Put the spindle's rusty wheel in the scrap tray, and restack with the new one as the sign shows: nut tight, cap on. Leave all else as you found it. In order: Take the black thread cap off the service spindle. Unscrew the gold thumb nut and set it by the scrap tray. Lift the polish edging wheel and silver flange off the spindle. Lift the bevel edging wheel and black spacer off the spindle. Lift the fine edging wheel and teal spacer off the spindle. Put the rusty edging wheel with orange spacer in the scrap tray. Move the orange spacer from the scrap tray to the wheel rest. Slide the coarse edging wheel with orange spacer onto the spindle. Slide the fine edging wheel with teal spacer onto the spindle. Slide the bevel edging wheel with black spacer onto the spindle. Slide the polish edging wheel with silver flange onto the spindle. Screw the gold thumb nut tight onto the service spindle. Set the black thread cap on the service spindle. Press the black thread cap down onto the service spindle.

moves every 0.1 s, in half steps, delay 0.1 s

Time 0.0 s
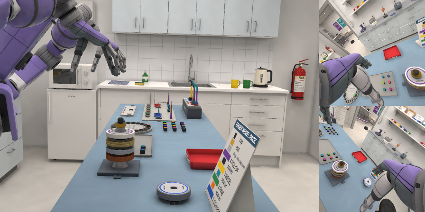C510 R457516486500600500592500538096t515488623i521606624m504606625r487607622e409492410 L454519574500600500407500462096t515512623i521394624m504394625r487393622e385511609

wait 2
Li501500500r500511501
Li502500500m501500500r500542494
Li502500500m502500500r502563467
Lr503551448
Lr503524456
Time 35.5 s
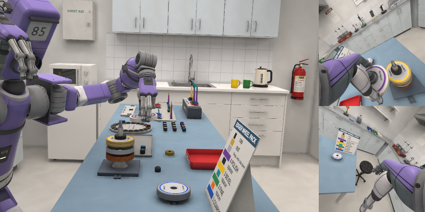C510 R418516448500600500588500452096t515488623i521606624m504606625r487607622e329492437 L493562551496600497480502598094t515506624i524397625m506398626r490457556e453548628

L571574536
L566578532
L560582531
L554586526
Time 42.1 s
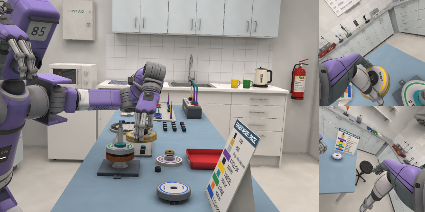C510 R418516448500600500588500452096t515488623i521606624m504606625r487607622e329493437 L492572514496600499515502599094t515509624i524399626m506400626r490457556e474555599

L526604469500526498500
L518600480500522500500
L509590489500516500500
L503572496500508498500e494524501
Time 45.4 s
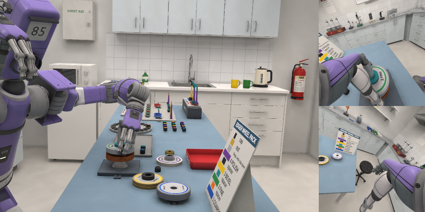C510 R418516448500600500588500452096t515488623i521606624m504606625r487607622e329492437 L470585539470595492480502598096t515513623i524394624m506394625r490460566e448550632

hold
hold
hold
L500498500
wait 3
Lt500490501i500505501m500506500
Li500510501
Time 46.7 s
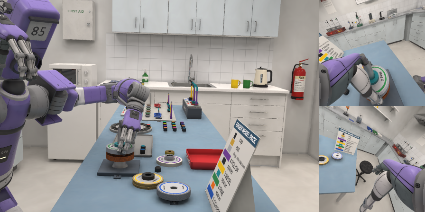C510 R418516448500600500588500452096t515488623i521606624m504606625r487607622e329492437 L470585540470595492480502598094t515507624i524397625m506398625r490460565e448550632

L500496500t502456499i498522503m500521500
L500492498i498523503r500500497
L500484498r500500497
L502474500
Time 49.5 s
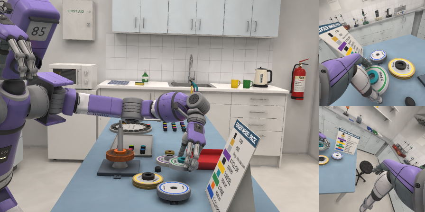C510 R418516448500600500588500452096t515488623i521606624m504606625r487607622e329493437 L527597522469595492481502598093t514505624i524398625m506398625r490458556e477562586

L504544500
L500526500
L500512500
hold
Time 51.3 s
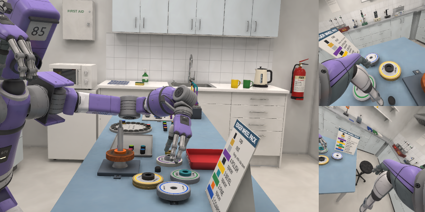C510 R418516448500600500588500452096t515488623i521606624m504606625r487607622e329493437 L509584527470595492480502598096t514512623i524394624m506394625r490460563e469560607

L393480531
L393488531
L395494533499500504500
L397502533
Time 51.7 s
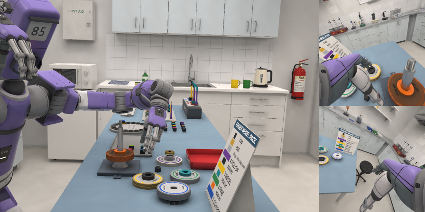C510 R418516448500600500588500452096t515488623i521606624m504606625r487607622e329493437 L487581534469595492480502598096t515512623i524394624m506394625r490460566e458556623

L407514528
L438534518
L473550509
L496546502
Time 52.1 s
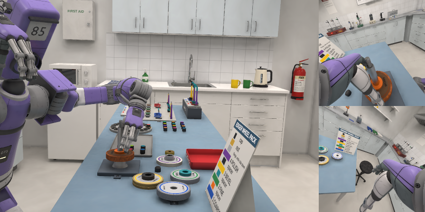C510 R418516448500600500588500452096t515488623i521606624m504606625r487607622e329493437 L470585539468595491480502598096t515512623i524394624m506394625r490460566e448550632

L500534500
L500516500
hold
hold
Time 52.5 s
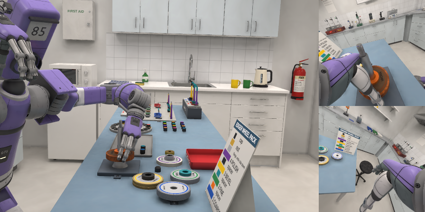C510 R418516448500600500588500452096t515488623i521606624m504606625r487607622e329493437 L470591539468594491480502598096t515512623i524394624m506394625r490460566e447551632

hold
Lt500495501i500506501m500505500
Lt500490501i500510501
Lt500492501i500505501m500506500
Lt500497501i500501501m500501500
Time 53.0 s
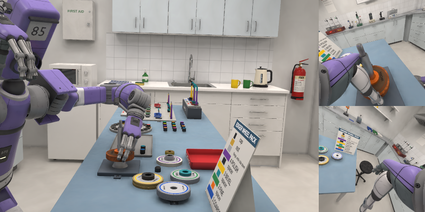C510 R418516448500600500588500452096t515488623i521606624m504606625r487607622e329493437 L470591539468594491480502598095t515508623i524398624m506398625r490460566e447551632

Lt500484503i499509502m500508501r500500499
L500500500t501468503i499518503m500515501r500500497
Lt502456500i499524503m500521500
Lr500500497
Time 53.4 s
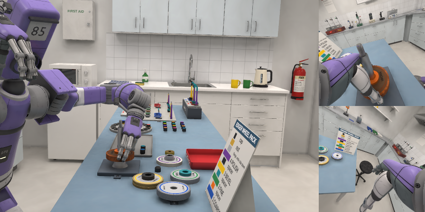C510 R418516448500600500588500452096t515488623i521606624m504606625r487607622e329492437 L470591539468594491480502598093t515507624i524399625m507399625r490460563e447551632

L500498500r500500497
L500492500
L500484498r500500497
L500474498
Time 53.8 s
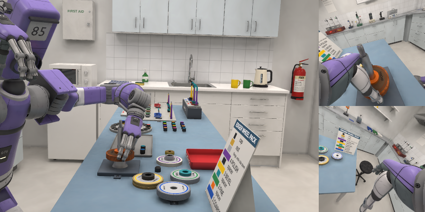C510 R418516448500600500588500452096t515488623i521606624m504606625r487607622e329493437 L470590539468594492480502598093t515506624i524398625m507398625r490460560e447551632

L500462500r500499497
L502450500
L500442500
L500436500r500499499
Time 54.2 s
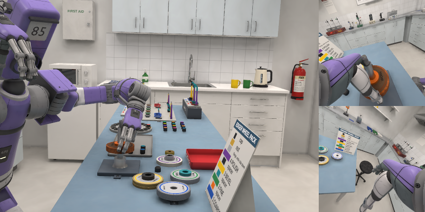C510 R418516448500600500588500452096t515488623i521606624m504606625r487607622e329492437 L470579540468594491480502598093t515506624i524398625m507398625r490459557e448550631

L502434500
L502434498
L500432498r500499499e522498483
L500428500e524494481
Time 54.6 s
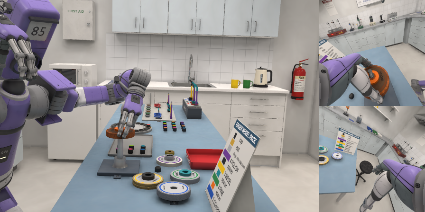C510 R418516448500600500588500452096t515488623i521606624m504606625r487607622e329492437 L470567539468594491480502598093t515506624i524398625m507398625r490458557e452550629

L502418500e529494476
L502404500
L519410506500496502500
L552430516500488500500
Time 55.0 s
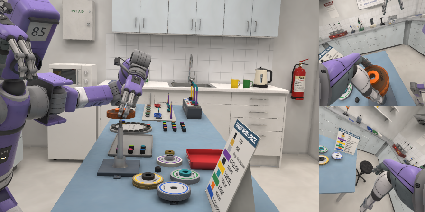C510 R418516448500600500588500452096t515488623i521606624m504606625r487607622e329493437 L472549540468594491479502598093t515506624i524398625m507398625r490457556e459549622

L582466526500480500500
L596500531500476500500t503459500i498524503
L601528534500474500500
L603542534500472500500
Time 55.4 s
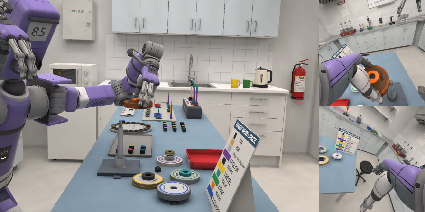C510 R418516448500600500588500452096t515488623i521606624m504606625r487607622e329493437 L493548546469594485461502592093t516506624i524398625m506398625r490457556e461549619

L603548534502470500500
L599550532502468498500
L594552531500468498500
L594556531500468498500
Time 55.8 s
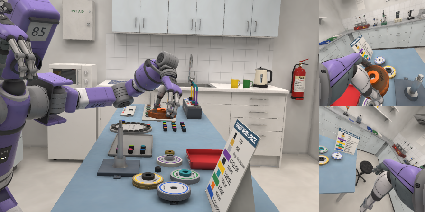C510 R418516448500600500588500452096t515488623i521606624m504606625r487607622e329493437 L512557552473594479444502583093t516506624i524398625m506398625r490457556e461551619

L592558531502470498500e505506493
L592560529502470498500
L590560529500470498500
L588564530500472498500
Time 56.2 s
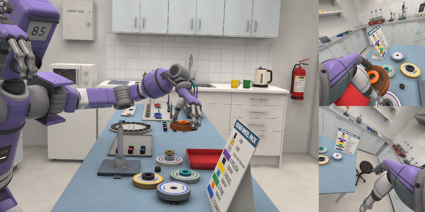C510 R418516448500600500588500452096t515488623i521606624m504606625r487607622e329492437 L531570558477594474427502569093t516506624i524398625m506398625r490457556e464553616

L586566530502472498500
L582566526502474498500
L571562522502478498500
L557556517502482498500
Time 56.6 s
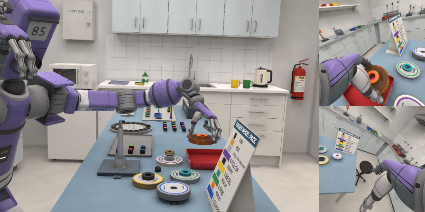C510 R418516448500600500588500452096t515488623i521606624m504606625r487607622e329492437 L548583563482594470416502554093t516506624i524398625m506398625r490457556e468557609

L540546513502486498500
L523534509502492498500
L513522504500496498500
L504508501500498498500
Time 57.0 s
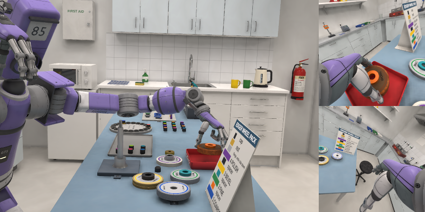C510 R418516448500600500588500452096t515488623i521606624m504606625r487607622e329492437 L554592565485594470413502549093t516506624i524398625m506398625r490457556e470559606

hold
hold
hold
L496510500
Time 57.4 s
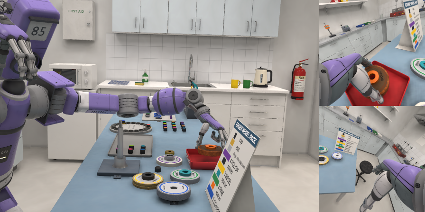C510 R418516448500600500588500452096t515488623i521606624m504606625r487607622e329492437 L554592565486594470412502548093t516506624i524398625m506398625r490457556e470560606

L494522503
L494534503
L498536500
L500530500
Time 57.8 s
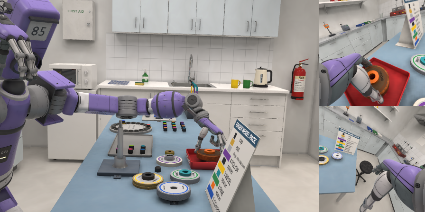C510 R418516448500600500588500452096t515488623i521606624m504606625r487607622e329492437 L554598565486594470412502548093t516506624i524398625m506398625r490457556e468562607

L500520500
L498508500
hold
hold
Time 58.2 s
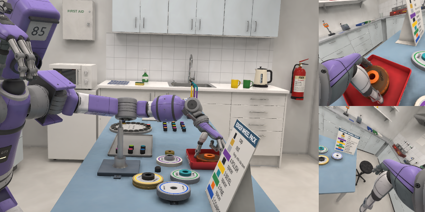C510 R418516448500600500588500452096t515488623i521606624m504606625r487607622e329492437 L554601565486594470412502548093t516506624i524398625m506398625r490457556e468564607

L500500500
L500502500t501469502i499518503m499516500
L500504500t500490502i500506502m500505501
Lt500501500i500499500m500499500
Lt500501500i500499500m500499500
L500502500t500501500i500499500m500498500
L500488500t500501500i500498500m500498500
L500472500t500502499i500497499m500497500
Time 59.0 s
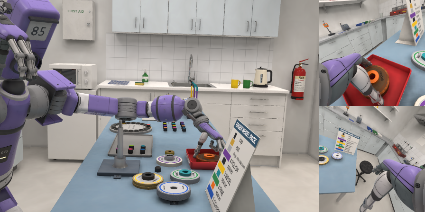C510 R418516448500600500588500452096t515488623i521606624m504606625r487607622e329492437 L554601565486594470412502548096t516510624i524395625m506396626r490457556e468563607

L500460500m500498500
L500460500502500500500i500498499r500502504e502478502
L500468498509500495500t499501500i500501500r500503506
L500480496519500490500t499501500r500502508
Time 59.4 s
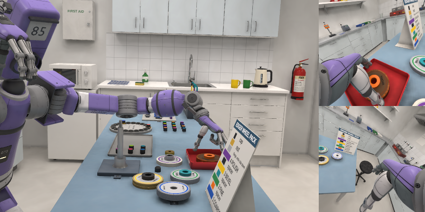C510 R418516448500600500588500452096t515488623i521606624m504606625r487607622e329492437 L554593565488596474412502548096t515512623i524394624m506394626r490460561e469560608

L497490494525498487500
L497496492527498487500r500500504
L497502494531500486500
L499502494531500488500
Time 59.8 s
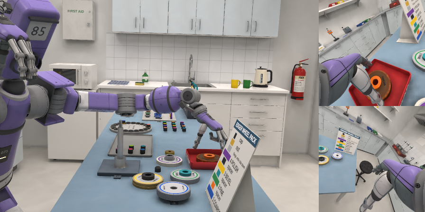C510 R418516448500600500588500452096t515488623i521606624m504606625r487607622e329492437 L553592565498600495412501548096t515512623i524394624m506394626r490460566e467558610

L500502496519500494500
hold
hold
hold
L500500500
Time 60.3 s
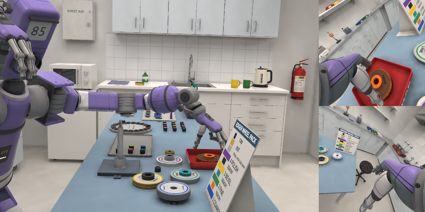C510 R418516448500600500588500452096t515488623i521606624m504606625r487607622e329492437 L553592565500600500412500548096t515512623i524394624m506394626r490460566e468558610

Lt500497501i500507502m500503500
L500502500t500492502i500513502m500508500
L502504502t500488501i500515501m500511500
L502506502t500489501i500511500m500511500
L502506502t500490500i500509500m500512500
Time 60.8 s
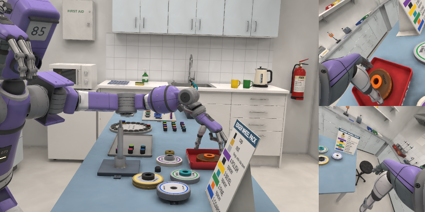C510 R418516448500600500588500452096t515488623i521606624m504606625r487607622e329492437 L554593565500600500412500548078t515501625i524410626m506405625r490460566e468558609

L500506500t500490500i500504500m500512500
L500506500t500490500i500503500m500506500
L500508500t500497500i500503500m500505500
L500508500t500498500
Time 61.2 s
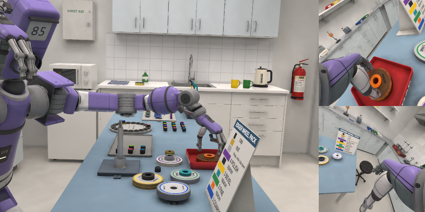C510 R418516448500600500588500452096t515488623i521606624m504606625r487607622e329492437 L554595565500600500412500548060t515490625i524415626m506415626r490460566e468559609

L500508500t500499500i500501500
L500510500t501486498i499506499m500507498r500499498
L500512500t500498500i500501500m500501500r500500501
L500514500t500489499i500506499m500506499r500500499
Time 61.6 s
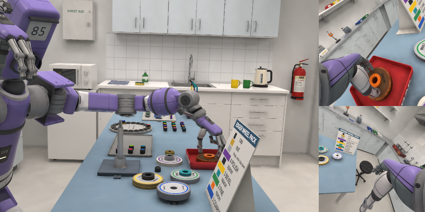C510 R418516448500600500588500452096t515488623i521606624m504606625r487607622e329492437 L554597565500600500412500548047t516483624i523420625m506421624r490460565e468559610

Lt499506500i500497500m500497501r500500501
L500504500
Lt500508500i500496500r500500501
Lt500504500m500497500
